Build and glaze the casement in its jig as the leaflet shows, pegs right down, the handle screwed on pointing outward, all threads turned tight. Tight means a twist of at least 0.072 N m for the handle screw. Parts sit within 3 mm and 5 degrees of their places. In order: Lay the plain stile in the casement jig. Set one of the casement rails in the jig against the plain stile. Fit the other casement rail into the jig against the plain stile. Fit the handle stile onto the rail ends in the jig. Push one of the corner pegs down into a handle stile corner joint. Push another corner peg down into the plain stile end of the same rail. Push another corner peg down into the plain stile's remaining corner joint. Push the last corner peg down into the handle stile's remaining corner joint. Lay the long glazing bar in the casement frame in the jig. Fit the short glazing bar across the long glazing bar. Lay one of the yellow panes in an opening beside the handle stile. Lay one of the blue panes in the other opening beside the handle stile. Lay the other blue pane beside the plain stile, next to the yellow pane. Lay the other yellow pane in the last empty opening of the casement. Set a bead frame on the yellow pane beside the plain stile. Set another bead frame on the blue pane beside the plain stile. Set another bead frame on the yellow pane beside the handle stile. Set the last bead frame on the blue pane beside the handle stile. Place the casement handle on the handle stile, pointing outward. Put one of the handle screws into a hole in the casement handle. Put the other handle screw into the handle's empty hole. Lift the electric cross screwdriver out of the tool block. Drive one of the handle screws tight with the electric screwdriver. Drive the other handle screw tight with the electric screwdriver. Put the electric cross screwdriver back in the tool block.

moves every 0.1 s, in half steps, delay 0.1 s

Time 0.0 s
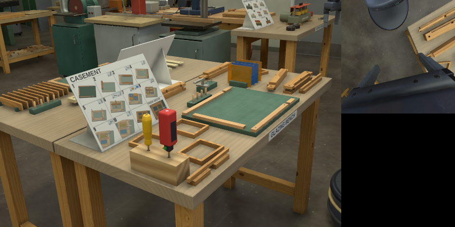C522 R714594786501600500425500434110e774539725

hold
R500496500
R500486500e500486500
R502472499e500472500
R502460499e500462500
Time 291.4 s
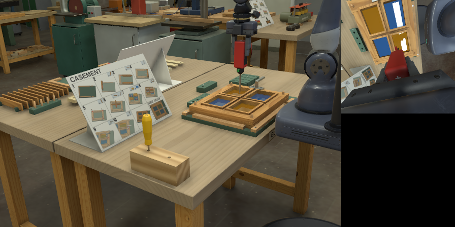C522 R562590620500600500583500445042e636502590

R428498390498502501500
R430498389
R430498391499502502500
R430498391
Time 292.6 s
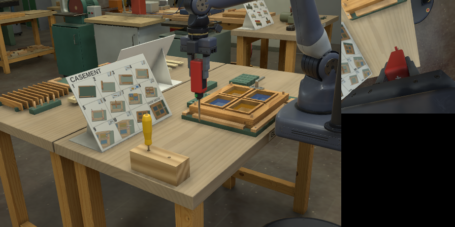C522 R515590549500600500581500441042e595511579

R433514394
R435520398500502500500
R439526405
R450526421
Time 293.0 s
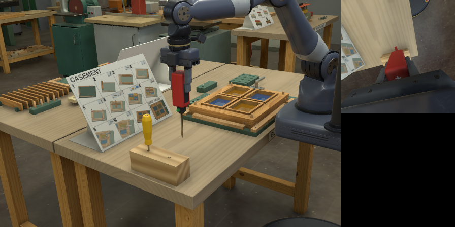C522 R500594526500600501580500440042e578525565

R460520437
R473514458499502502500
R484508473
R492502488
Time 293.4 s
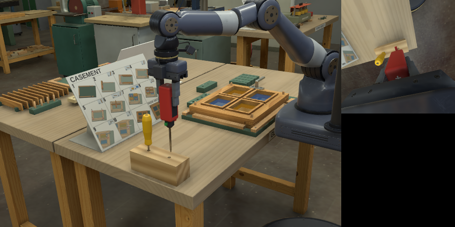C522 R492599513500600500580500439042e567540555

hold
hold
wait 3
R503494503
hold
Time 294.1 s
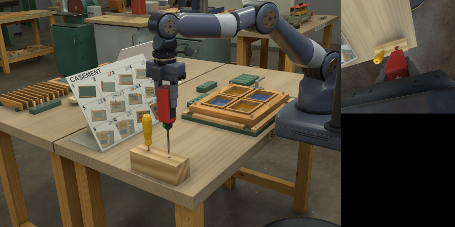C522 R491599512499600500579501439042e566543554

hold
hold
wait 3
R503506503
R503518503
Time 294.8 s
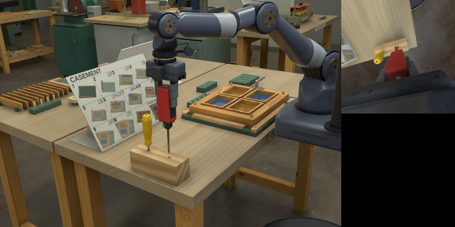C522 R491599513499600500580501439042e566543554

R502522501
R502522501
R504530501
R502540501
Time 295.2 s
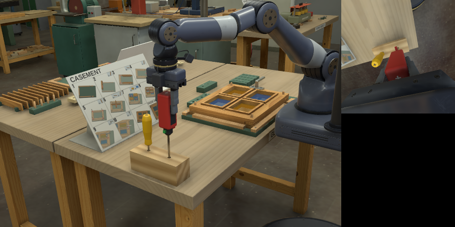C522 R491605513499600500580501439042e566543554

R502546501
R502546501
R502536501
R502524501500500500516
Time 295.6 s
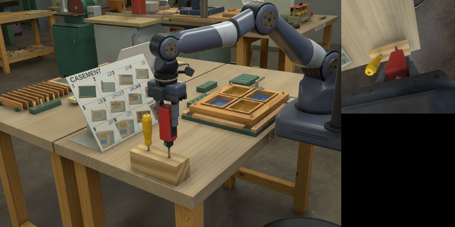C522 R491616513499600500580501439042e565544554

R502512501
hold
R502500501
hold
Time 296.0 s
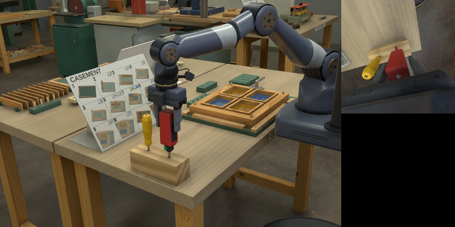C522 R491618513500600500580501439058e565544554

hold
hold
R502474501
R502450501
R505434503
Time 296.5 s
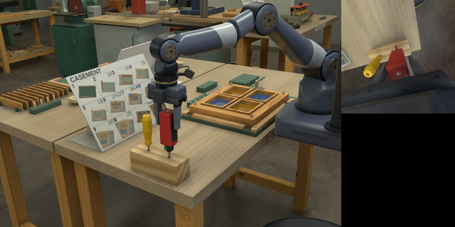C522 R491615513499600500580501439058e565544554

R506430500500500500540
R513440494500500500540
R521454487500500500540
R537460477500500500540
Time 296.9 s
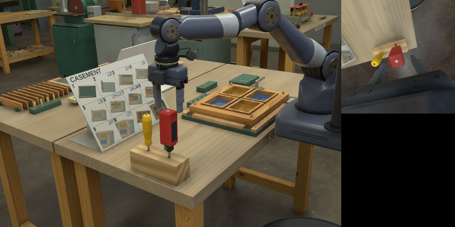C522 R493601512499600500579501439074e567541554

R549458467500500500532
R552460466
R542466473
R530476481
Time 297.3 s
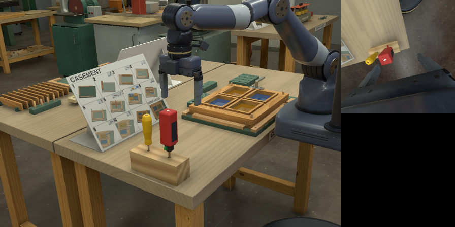C522 R503593505499600500580501439109e573536552

R519484488
hold
hold
hold
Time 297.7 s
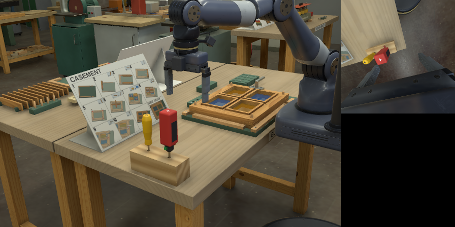C522 R506590502499600500579501439110e576534551

hold
R502498501
hold
hold
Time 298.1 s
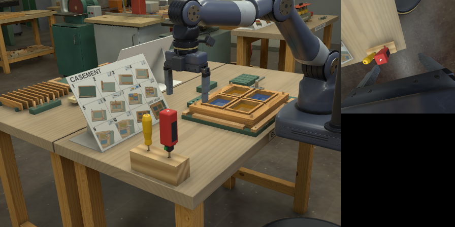C522 R506590502499600500579501439110e576534551

hold
hold
hold
hold
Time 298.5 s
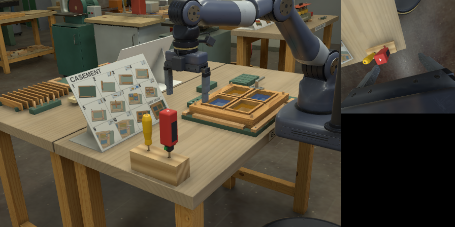C522 R506590502499600500580501439110e576534551

done
